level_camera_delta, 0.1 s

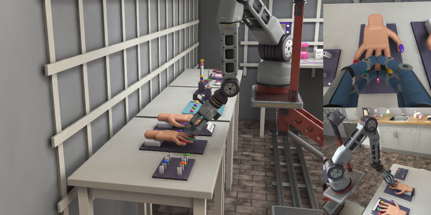R 115 523 1594, -62 77 15, 23 -1 97, 0, tips 18 -7 146, 18 6 146, -18 9 146, -18 -7 146. Camera 606, 0 26 97, 100 2 0

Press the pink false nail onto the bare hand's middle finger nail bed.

R501504501500500500501t500502499i500497499m500495498r500504498
